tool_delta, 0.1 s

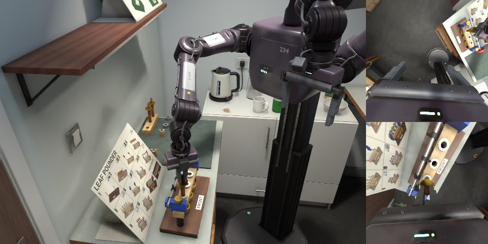R -31 726 791, 0 100 0, 96 0 29, 11. L 290 355 616, 0 100 0, -63 0 78, 110. Base. Camera 930, -2 52 85, 100 4 0

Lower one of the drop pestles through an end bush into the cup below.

R500500522500500500497 L500500500 B500500500
